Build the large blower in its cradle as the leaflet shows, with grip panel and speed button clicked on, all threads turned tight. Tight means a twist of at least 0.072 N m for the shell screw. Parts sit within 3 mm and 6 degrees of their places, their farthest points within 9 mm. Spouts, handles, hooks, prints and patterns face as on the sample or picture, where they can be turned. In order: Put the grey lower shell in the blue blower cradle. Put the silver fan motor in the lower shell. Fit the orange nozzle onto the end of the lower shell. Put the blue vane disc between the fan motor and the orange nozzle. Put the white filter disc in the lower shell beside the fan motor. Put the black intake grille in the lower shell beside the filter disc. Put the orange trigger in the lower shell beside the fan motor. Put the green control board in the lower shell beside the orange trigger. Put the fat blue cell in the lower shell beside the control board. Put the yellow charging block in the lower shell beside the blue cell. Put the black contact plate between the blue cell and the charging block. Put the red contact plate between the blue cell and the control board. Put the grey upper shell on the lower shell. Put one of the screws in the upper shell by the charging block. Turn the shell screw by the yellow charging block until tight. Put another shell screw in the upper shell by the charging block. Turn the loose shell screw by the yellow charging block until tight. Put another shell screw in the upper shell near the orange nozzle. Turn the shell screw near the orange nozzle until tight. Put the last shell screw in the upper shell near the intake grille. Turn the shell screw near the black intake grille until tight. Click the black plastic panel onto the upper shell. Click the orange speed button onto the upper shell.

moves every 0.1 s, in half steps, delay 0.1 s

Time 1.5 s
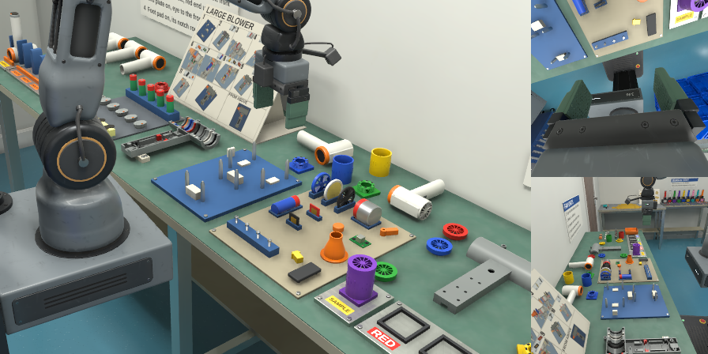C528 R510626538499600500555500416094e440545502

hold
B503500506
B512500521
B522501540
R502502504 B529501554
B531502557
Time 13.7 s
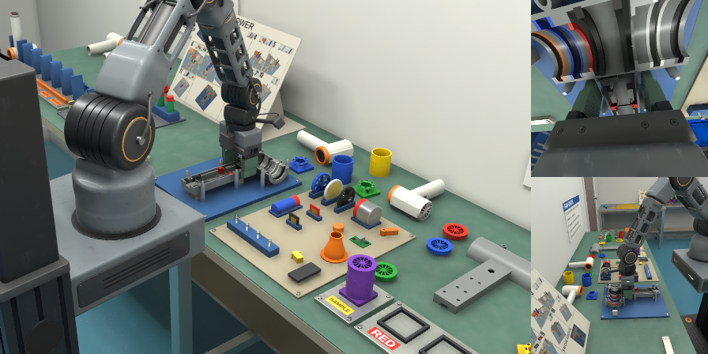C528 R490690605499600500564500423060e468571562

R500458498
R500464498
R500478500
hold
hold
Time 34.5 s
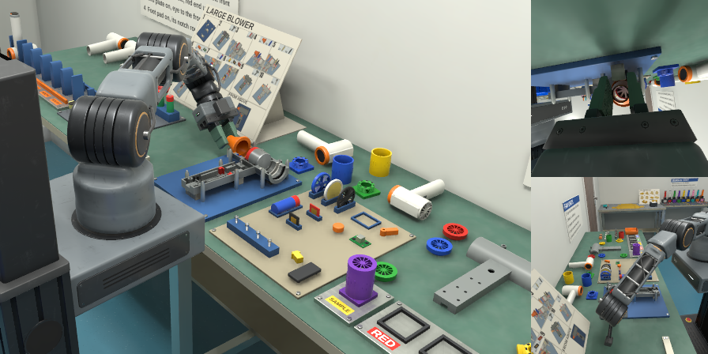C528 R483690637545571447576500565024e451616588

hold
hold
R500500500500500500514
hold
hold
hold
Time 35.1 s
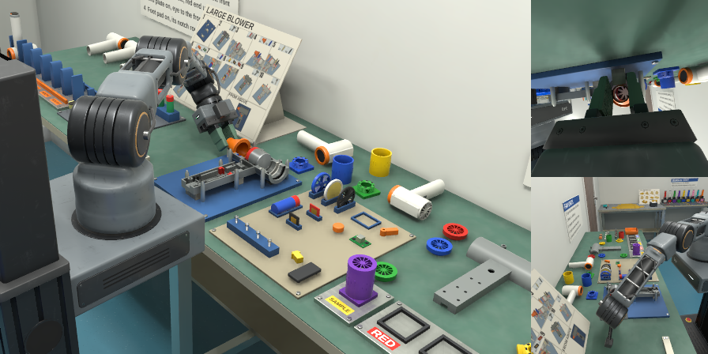C528 R483691637546571446576500565025e451618588

hold
hold
R500490500
R500474500
R500458500
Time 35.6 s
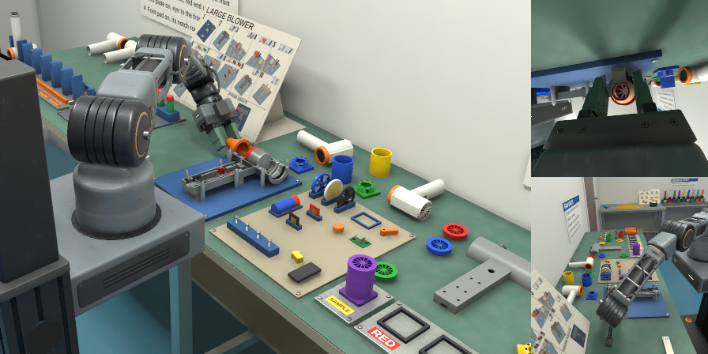C528 R483690637545571446576500565038e451617588

R500446500
R500444500
R500454500
R502472500
hold
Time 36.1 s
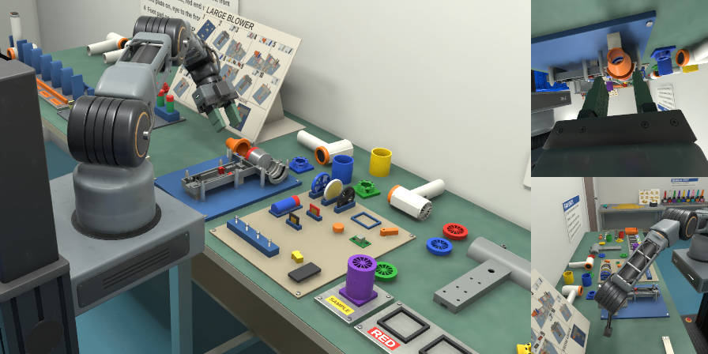C528 R483677637545571447576500565038e450607587

hold
hold
hold
R504494494502504500493
R511490489504510502500
R524492478510522507500
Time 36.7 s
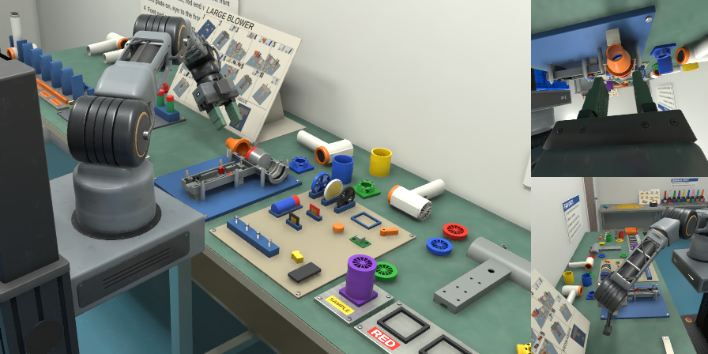C528 R483676636545572446577500564038e451606586

R539496465513534509500
R554498452519546511493
R562502442525556512493
R569502439529560508495
R571502439530562506500
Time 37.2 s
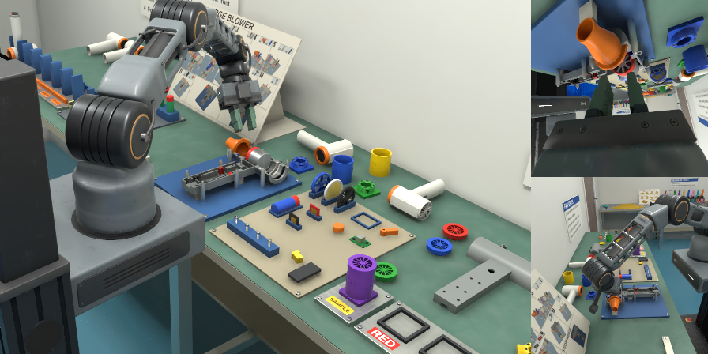C528 R495675626519582447594500533024e463595580

R573502441530562502500
R575502441530562498500
R575500441531562494500
R577500442531562492500
R579502442529562488500
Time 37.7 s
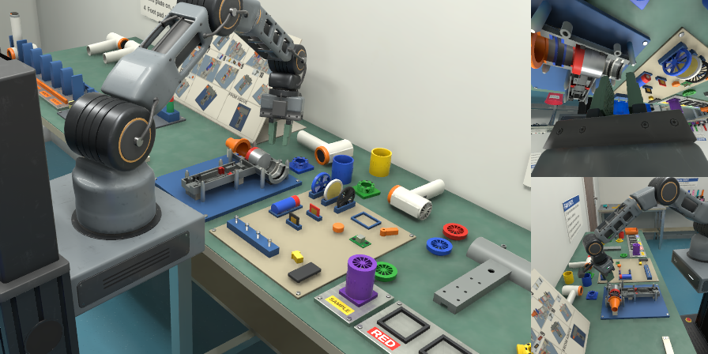C528 R515676610493595470597499474022e478582565

R579502442527560486500
R572506447521554484500
R561514456517546485500
R540522471511530489500
R521526486505516492500
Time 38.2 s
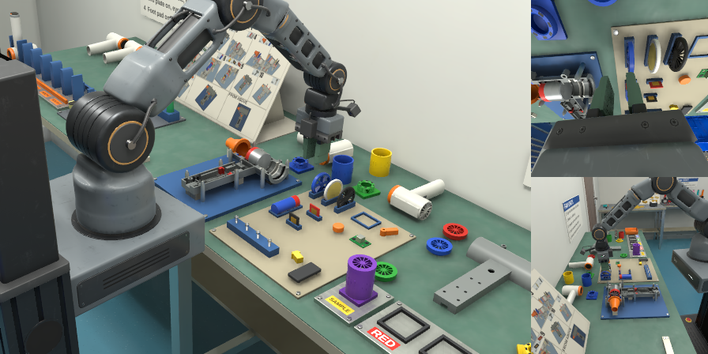C528 R535678596497600497570500428022e487576552

R508518495502506496500
hold
hold
hold
hold
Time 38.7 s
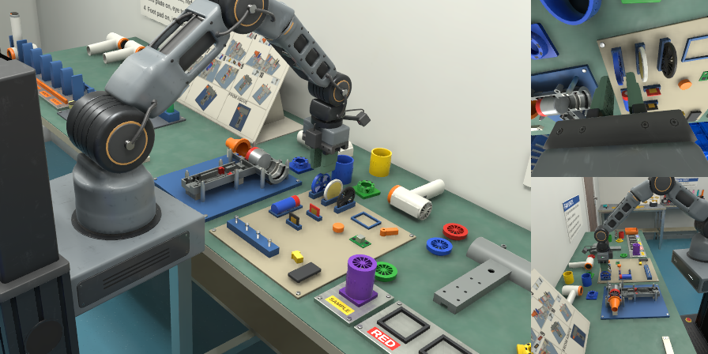C528 R538681594500600500564500423022e488577551

hold
R500516500
R500530500
R500534500
R500526502
R500516500
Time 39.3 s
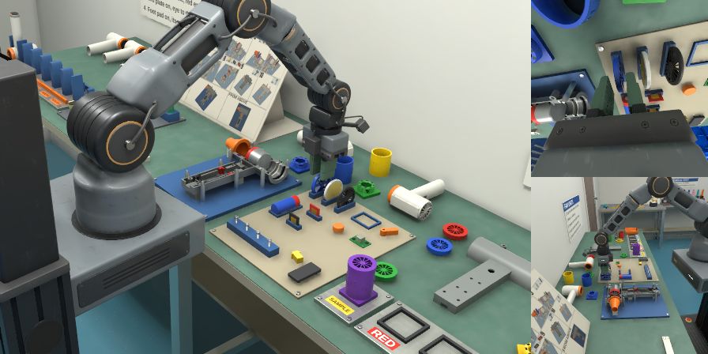C528 R538686594500600500564500423022e490579552

hold
hold
hold
R500500500500500500495
hold
hold
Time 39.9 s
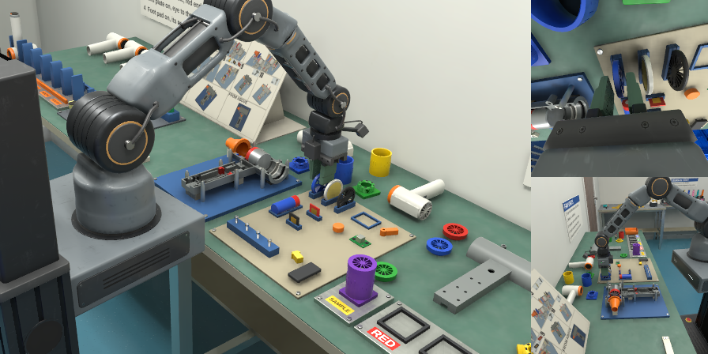C528 R538688594500600500564500423022e490581553

R500500500500500500495
hold
R500500500500500500496
hold
R500500500500500500497
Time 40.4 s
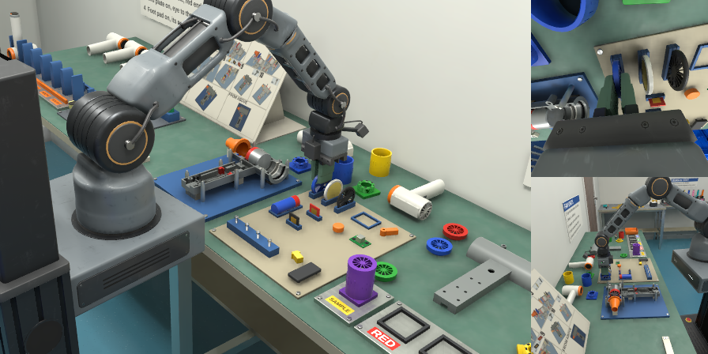C528 R538688594500600500564500423009e490581553

hold
hold
R500488500
R500470500
R498448502
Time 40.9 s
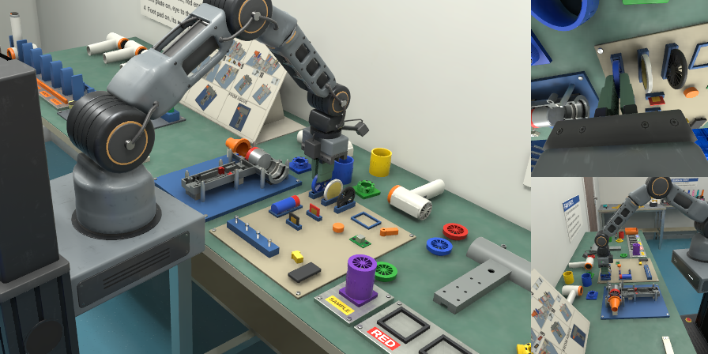C528 R538686594500600500564500423007e490580553

R494428504
R479424514
R454436531
R432458547
R420480556
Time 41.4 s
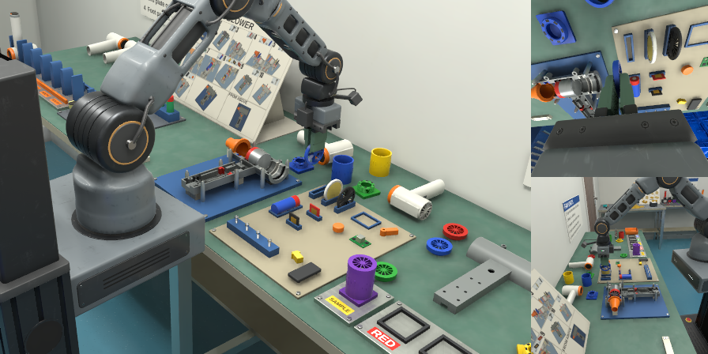C528 R531669598500600500564500423007e483570550

R415496560
R415500562
R415502560500500502500
R415502560
R422510554
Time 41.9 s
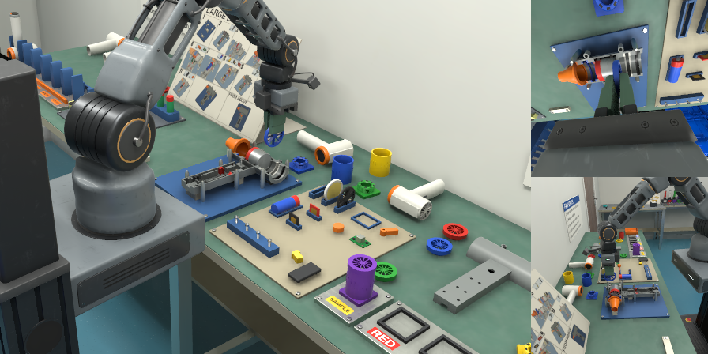C528 R508668614500600499564499423007e472568556

R432526547
R453536533
R477540516
R494530506
hold
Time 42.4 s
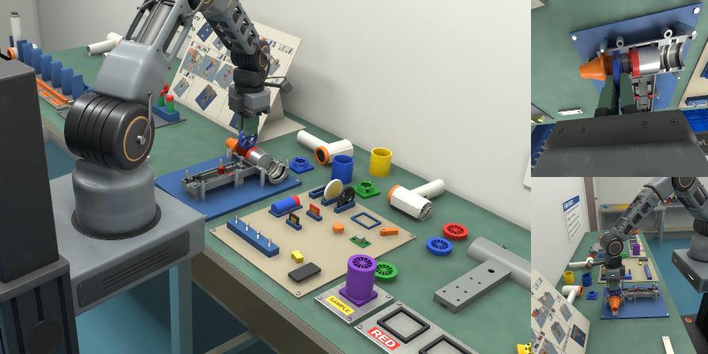C528 R494676623499600499564499423007e466572564

hold
hold
R500512500
R500524500500502500500
R500524500
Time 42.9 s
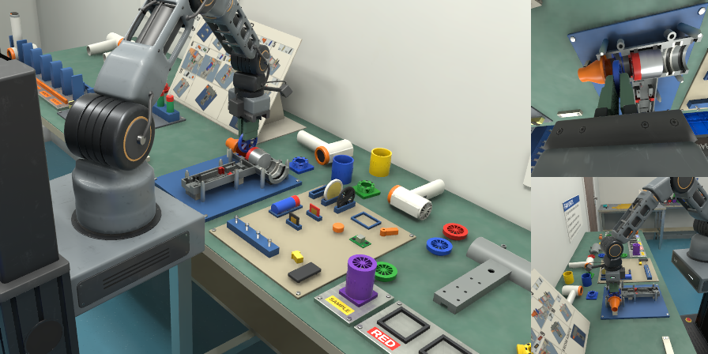C528 R494678623499600499564500423007e467573565

R500518500
R500516500
R500518500
R500518500
R500514500
